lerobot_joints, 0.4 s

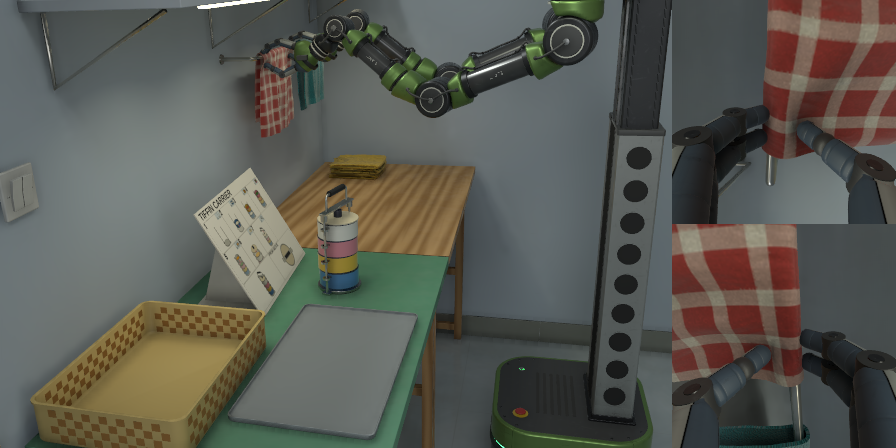R joints -8 60 69 -6 -82 6, 931 -136 554, 100 0 -5, 5 0 100, 24, tips 0 -20 145, 12 21 147, -12 21 147. L joints -11 60 69 -8 -82 9, 927 100 552, 100 0 -5, -5 0 -100, 24, tips 0 20 146, 12 -21 147, -12 -22 147. Torso joints 666. Base. Camera 176 2124 787, 25 -91 -33, -97 -26 -4
{"right_j1.pos": -7.8, "right_j2.pos": 59.6, "right_j3.pos": 69.3, "right_j4.pos": -5.8, "right_j5.pos": -81.8, "right_j6.pos": 6.1, "right_grip.pos": 19, "right_thumb_x.pos": 0.0, "right_thumb_y.pos": -20.2, "right_thumb_z.pos": 145.3, "right_index_x.pos": 11.5, "right_index_y.pos": 21.0, "right_index_z.pos": 146.9, "right_middle_x.pos": -11.5, "right_middle_y.pos": 21.1, "right_middle_z.pos": 147.0, "left_j1.pos": -11.0, "left_j2.pos": 59.8, "left_j3.pos": 68.7, "left_j4.pos": -8.3, "left_j5.pos": -81.8, "left_j6.pos": 8.6, "left_grip.pos": 19, "left_thumb_x.pos": 0.0, "left_thumb_y.pos": 20.0, "left_thumb_z.pos": 145.6, "left_index_x.pos": 11.5, "left_index_y.pos": -20.8, "left_index_z.pos": 146.9, "left_middle_x.pos": -11.5, "left_middle_y.pos": -21.5, "left_middle_z.pos": 146.9, "t1.pos": 665.9, "forward.pos": 0.0, "left.pos": 0.0, "turn_left.pos": 0.0}

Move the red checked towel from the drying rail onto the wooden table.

{"right_j1.pos": -7.8, "right_j2.pos": 60.3, "right_j3.pos": 68.9, "right_j4.pos": -5.8, "right_j5.pos": -82.1, "right_j6.pos": 6.1, "right_grip.pos": 0, "right_thumb_x.pos": 0.0, "right_thumb_y.pos": -13.6, "right_thumb_z.pos": 145.3, "right_index_x.pos": 11.5, "right_index_y.pos": 14.1, "right_index_z.pos": 146.8, "right_middle_x.pos": -11.5, "right_middle_y.pos": 13.1, "right_middle_z.pos": 146.9, "left_j1.pos": -11.0, "left_j2.pos": 60.5, "left_j3.pos": 68.2, "left_j4.pos": -8.2, "left_j5.pos": -82.1, "left_j6.pos": 8.5, "left_grip.pos": 7, "left_thumb_x.pos": 0.0, "left_thumb_y.pos": 11.9, "left_thumb_z.pos": 145.6, "left_index_x.pos": 11.5, "left_index_y.pos": -12.5, "left_index_z.pos": 146.1, "left_middle_x.pos": -11.5, "left_middle_y.pos": -12.3, "left_middle_z.pos": 146.3, "t1.pos": 665.7, "forward.pos": 0.0, "left.pos": 0.0, "turn_left.pos": 0.0}
